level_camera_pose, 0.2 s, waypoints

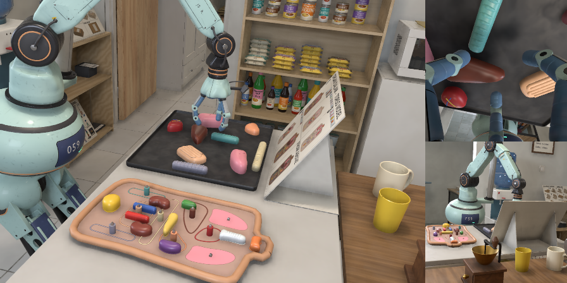R 43 501 1199, -1 100 -1, -40 -1 -92, 73, tips 0 -45 147, 39 23 147, -39 22 147. Base. Camera 582, 4 43 90, 100 -8 0
R511625550499600499460499408073t500500500i500500500m500500500 B500500500

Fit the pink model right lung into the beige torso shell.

R509626566499600500458500409074
